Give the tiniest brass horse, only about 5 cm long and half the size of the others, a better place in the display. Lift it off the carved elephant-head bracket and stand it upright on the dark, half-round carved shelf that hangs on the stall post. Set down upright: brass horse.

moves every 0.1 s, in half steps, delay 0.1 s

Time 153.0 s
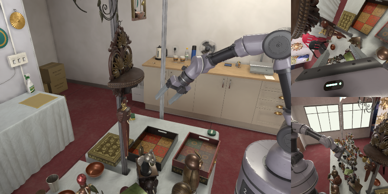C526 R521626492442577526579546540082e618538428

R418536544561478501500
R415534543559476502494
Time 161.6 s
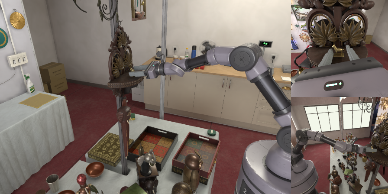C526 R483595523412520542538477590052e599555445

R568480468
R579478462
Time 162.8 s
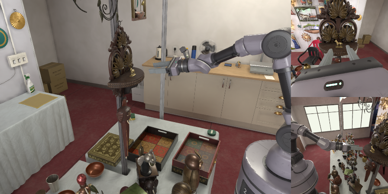C526 R509587511412520542537477590052e619539430

hold
hold
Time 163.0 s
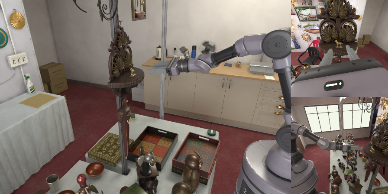C526 R509587511412520542537477590052e619539430

hold
hold
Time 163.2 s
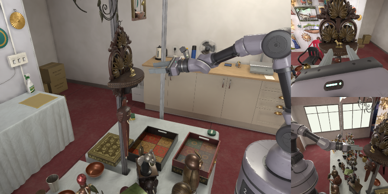C526 R509587511412520542537477590052e619539430

hold
hold
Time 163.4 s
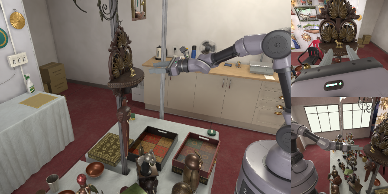C526 R509587511412520542537477590052e619539430

done
